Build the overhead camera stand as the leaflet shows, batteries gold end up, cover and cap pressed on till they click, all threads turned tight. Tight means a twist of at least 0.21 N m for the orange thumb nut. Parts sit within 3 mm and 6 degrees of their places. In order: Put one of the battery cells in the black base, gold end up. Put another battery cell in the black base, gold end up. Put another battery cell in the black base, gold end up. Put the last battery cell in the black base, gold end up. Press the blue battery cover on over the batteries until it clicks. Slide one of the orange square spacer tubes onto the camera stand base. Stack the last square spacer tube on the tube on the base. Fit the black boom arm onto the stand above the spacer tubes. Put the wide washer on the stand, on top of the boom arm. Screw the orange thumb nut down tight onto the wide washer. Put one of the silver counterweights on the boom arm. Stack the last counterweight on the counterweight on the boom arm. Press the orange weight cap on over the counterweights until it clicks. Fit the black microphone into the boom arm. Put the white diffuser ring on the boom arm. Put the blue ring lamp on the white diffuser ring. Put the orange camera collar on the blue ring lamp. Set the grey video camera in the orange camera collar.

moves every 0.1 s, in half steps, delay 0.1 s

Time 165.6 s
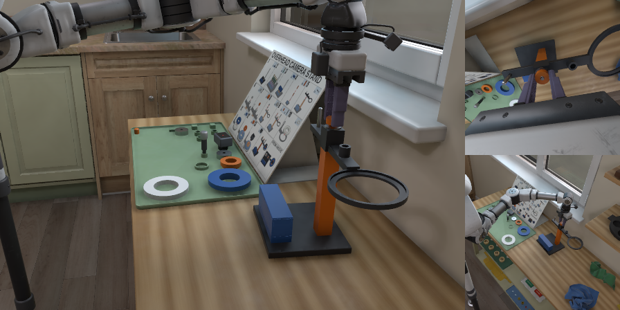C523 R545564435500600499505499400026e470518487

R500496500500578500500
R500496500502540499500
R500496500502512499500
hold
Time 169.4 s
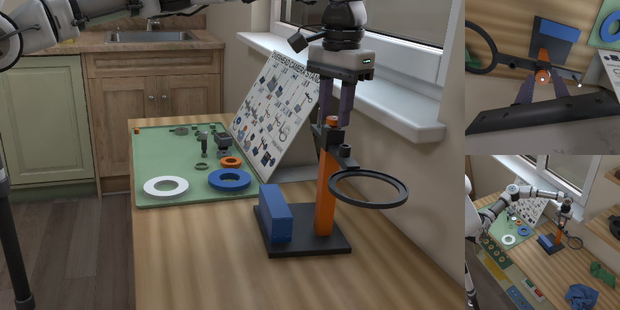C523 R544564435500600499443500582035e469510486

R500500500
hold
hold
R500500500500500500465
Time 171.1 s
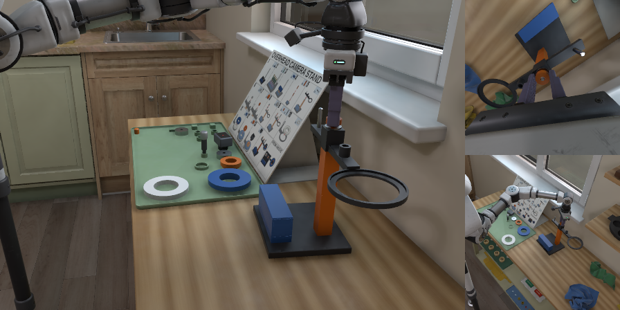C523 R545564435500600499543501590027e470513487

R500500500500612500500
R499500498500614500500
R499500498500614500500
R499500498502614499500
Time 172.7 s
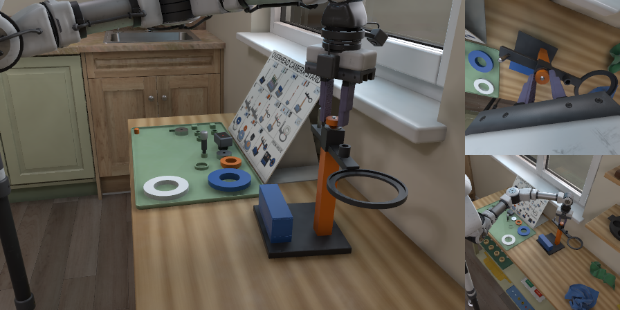C523 R545564435500600500562500421027e470517487

R498498501500514500500
hold
hold
R500500500500520500500
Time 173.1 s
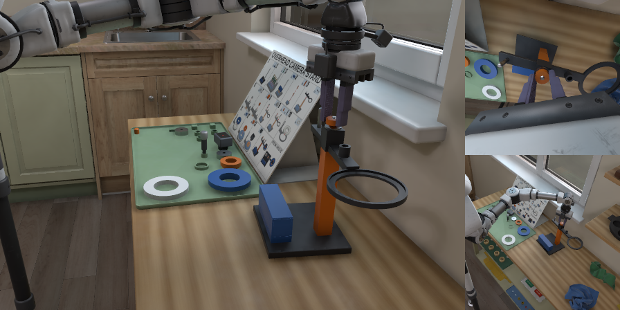C523 R544564435500600500557500418026e470517487

R500500500500538500500
R500500500500550500500
R500500500500546500500
R500500500500532500500
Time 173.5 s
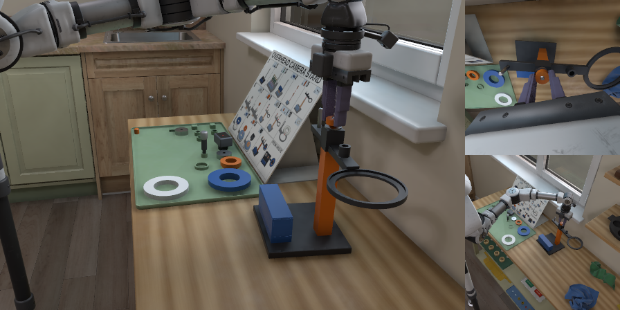C523 R545564435500600500531499405025e470517487

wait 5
R500502500
hold
hold
R500504500500514500500
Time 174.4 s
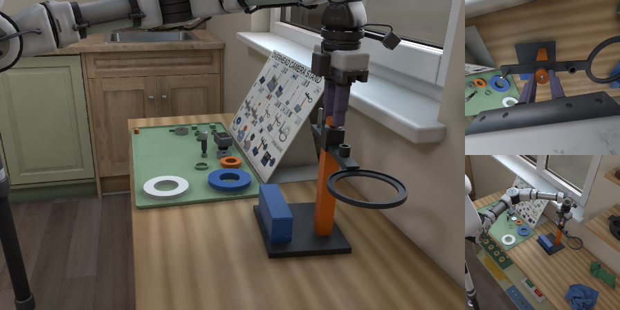C523 R545564435500600500526499403025e470517487

R500504500500524500500
R500504500500520500500
hold
hold
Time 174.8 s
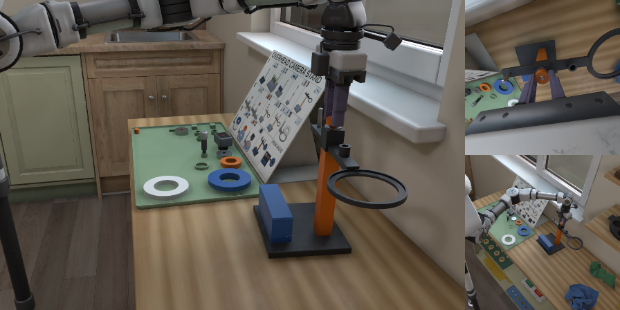C523 R545564435501600500517499401025e470517487

R500502500500504500515
hold
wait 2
R500502500
hold
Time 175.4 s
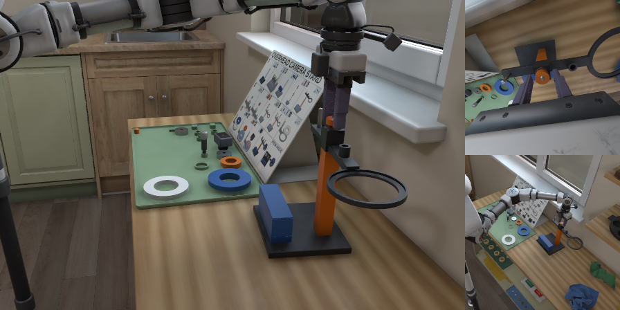C523 R545564435500600499516499401040e470517487

R500498500
R500480500
R498462504500498500516
R488452523500490500500e489484516
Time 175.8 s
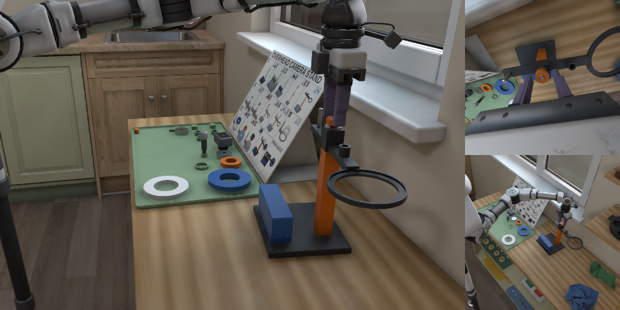C523 R544561435501600500516499401040e470516487

R477458547501478502500
R465482567501468502500
R460506573500462500500
R459520576500460500500
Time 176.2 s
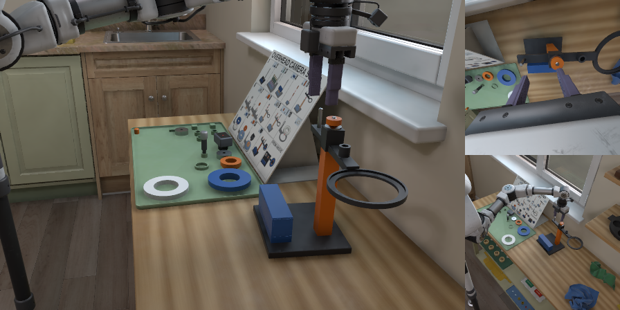C523 R539556445500600500531500405056e466514493

R460522577498460501500
R460524577498460501500
R460526577500460500500
R461528575501462502500
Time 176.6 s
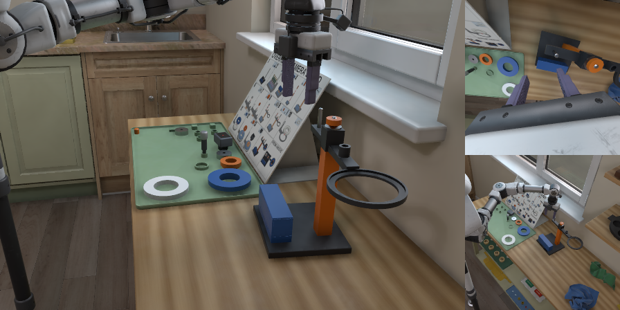C523 R530561462501600500559499420056e453517509

R462530574501462502500
R462532574500462500500
R462534574500460500500
R464534573498460501500
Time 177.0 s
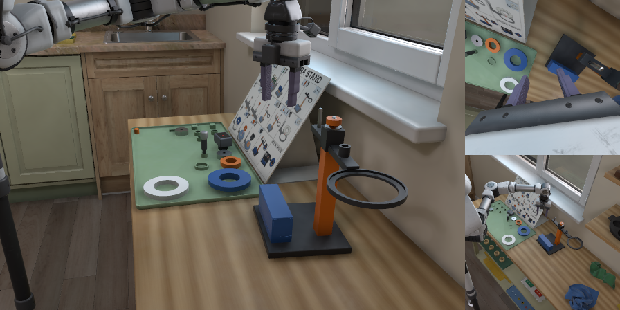C523 R522568477500600500579500439056e442520519

R466536572498460501500
R466538572500462500500
R466540572500462500500
R466542572500460500500
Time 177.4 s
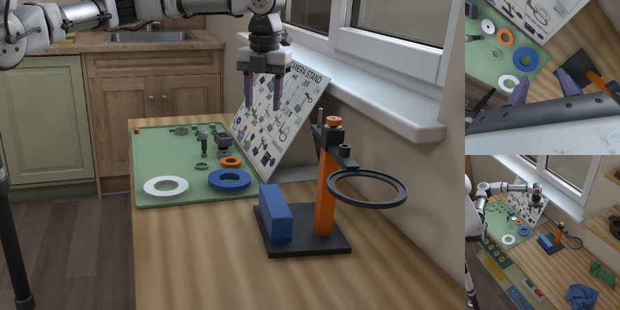C523 R516574490500600500591499459056e433522524

R467544569501460502500
R468548568501462502500
R468548568500462500500
R469548570500460500500
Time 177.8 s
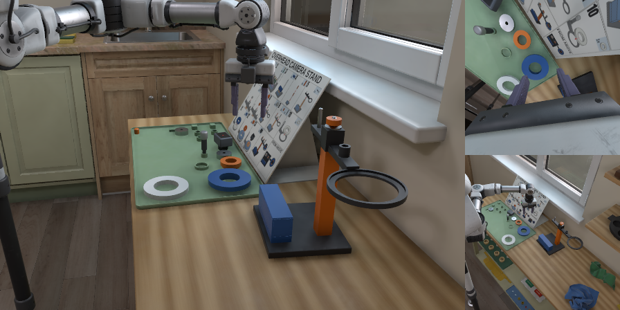C523 R509584504500600500599500486056e423526529

R469550570500460500500
R471550569500460500500
R468552568500462500500e459530510
R470550567500462500500e463530508
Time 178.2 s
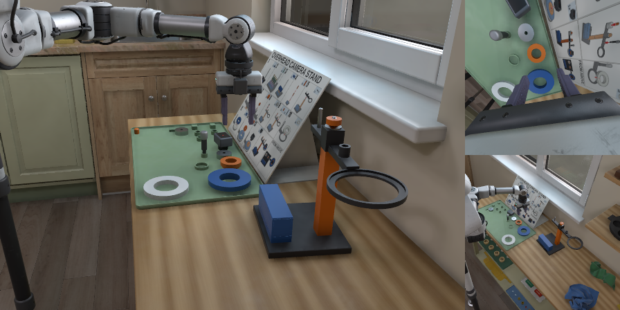C523 R503594518500600499599500514056e414531532

R470550567500462500500e466530506
R472548566502462499500e468524505
R473548560502464499500e472524503
R480550545501474502500
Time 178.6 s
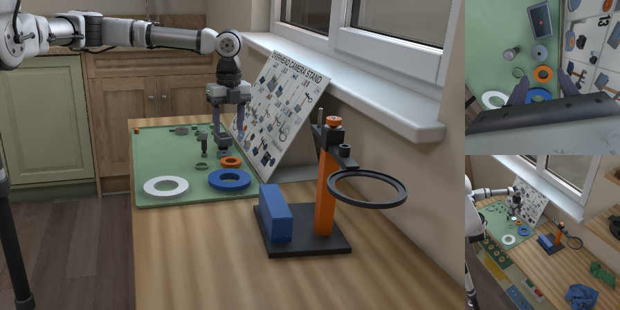C523 R497604531500600500592500540056e407537533

R489542525500486500500
R496528509500494500500
R498510504
hold
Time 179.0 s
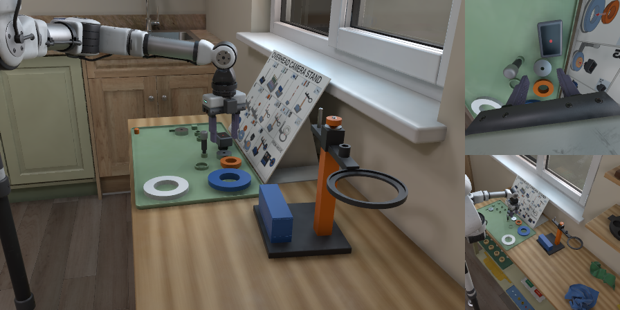C523 R495611536500600499587500549056e405541533

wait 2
R501516497
R501532497502500499500
R501548497
R501552497
